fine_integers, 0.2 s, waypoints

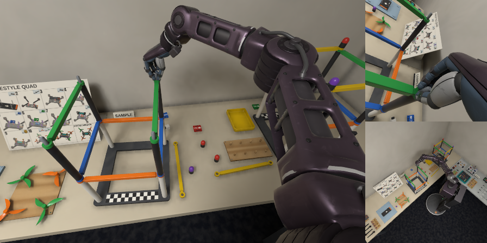R 629 -149 1147, 1 1 -100, 63 78 1, 4, tips 13 29 104, 17 44 104, 4 48 104, -11 43 102, -23 44 92. Base. Head -23 47. Camera 120 -32 1481, 63 -26 -73, -39 -92 0
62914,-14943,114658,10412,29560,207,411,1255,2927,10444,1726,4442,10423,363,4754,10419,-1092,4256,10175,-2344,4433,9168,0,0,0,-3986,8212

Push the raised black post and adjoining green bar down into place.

63012,-15037,114567,10441,29652,88,153,1258,3248,10347,1728,4551,10528,364,4771,10447,-1090,4238,10167,-2336,4429,9168,-1,5,1,-3986,8232
